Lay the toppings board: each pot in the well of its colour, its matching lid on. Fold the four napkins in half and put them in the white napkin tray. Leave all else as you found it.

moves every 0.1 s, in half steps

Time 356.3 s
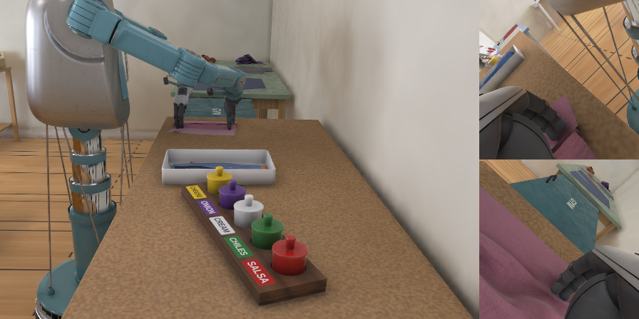C518 R493606683500600500503500600044t515513625i521570625m504573625e461541599 L445606683500600500502500600040t515480625i521423626m504426626e409535762

Ri501496500m500495500 Lt500495500i500506500m500506500
Rt500506500i500496501m500494500 Lm500505500
Rt500507499i500496500 Lt500495500i500507500m500506500
Ri500495500m500494500 Lt500495500i500502500m500505500
Rt500507500i500493500m500494500 Lt500495500i500502499m500505500
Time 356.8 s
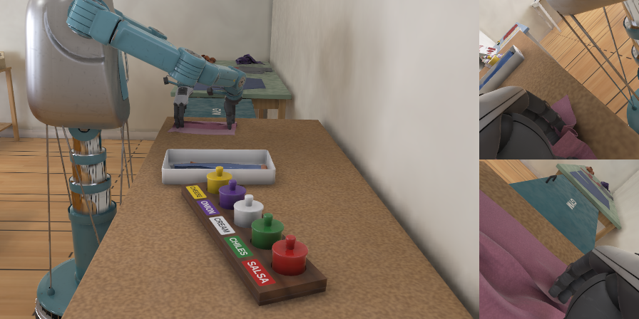C518 R493606683500600500503500600032t515519624i521564625m504569626e461541599 L445606683500600499502501600029t515474625i521425626m504435626e409535762

Rt500505500m500497499 Lt500495500m500506500
Rt500505500i500494500m500499499 Lt500494500m500505500
Rt500505500i500493499 Lm500506500
Rt500505500i500492499 Lt500494499m500506499
Rt500505500i500498499 Lt500498499m500506499
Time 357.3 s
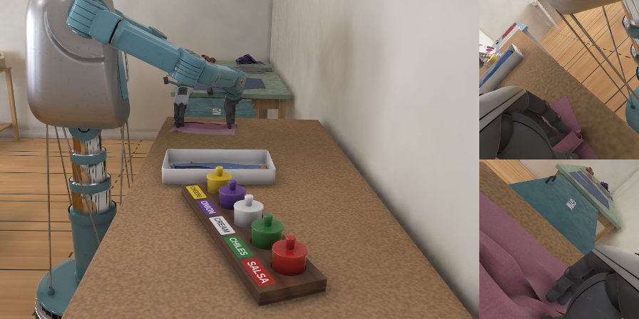C518 R493606684500600501503499600020t515527624i522558626m504566625e461541599 L445606683500600501502499600020t516470625i521426625m504444625e409535762

Rt500505500 Lm500505500
Rt500505500 Lm500505500
Rt500505500 Li500499500m500505500
Rt500505500 Lt500499500m500505500
Rt500506500 Lt500497499i500501500m500501499
